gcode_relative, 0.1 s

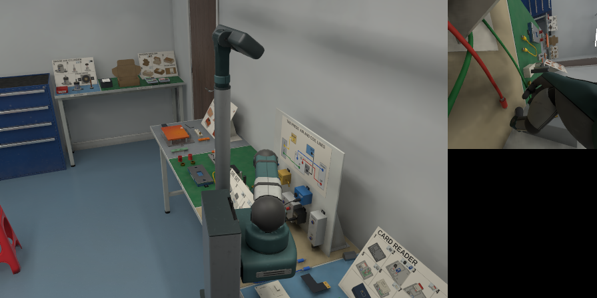R 235 713 906, 52 24 -82, -42 91 0, 13, tips 18 27 107, 17 66 107, 7 43 74. Base. Camera -225 -975 2063, 13 89 -44, 99 -15 0

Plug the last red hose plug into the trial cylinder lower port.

G91 G1 X-0.3 Y0.4 Z-6.1 A0.2 B-0.5 C0.5 S12.7
